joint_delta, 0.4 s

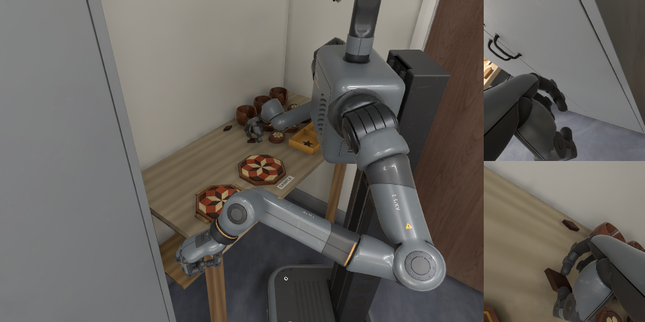R joints -42 43 -12 128 -12 -71 91, 302 -417 38, 0 0 -100, 54 -84 0, 8, tips 17 28 108, 25 62 109, 6 44 66, -13 41 58. L joints -21 53 0 135 26 -70 42, 446 363 172, 0 1 -100, -98 -18 -1, 13, tips 17 -26 108, 26 -67 109, 6 -44 74, -13 -40 67. Torso joints 752. Base. Camera 331 872 868, 2 -80 -59, -100 -1 -1

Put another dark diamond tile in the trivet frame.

R608513387527479453445492t501508497i499493496m500501498r500501499 L499500500500499501500501t500500500i500500500m500500500r500500500 B500500500
